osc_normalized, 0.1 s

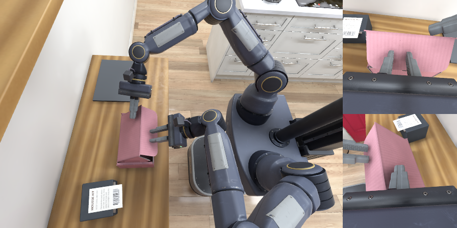R 604 -48 1037, 12 78 -61, 99 -15 0, 0. L 524 28 1025, 85 2 -53, 3 -100 0, 25. Base. Camera 502 222 1614, -7 -43 -90, -100 1 7

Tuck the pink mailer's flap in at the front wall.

[-0.004, 0.000, -0.003, 0.000, 0.000, 0.000, 1.00, 0.025, 0.001, -0.030, 0.000, 0.000, 0.000, 0.54, 0.000, 0.000, 0.000]
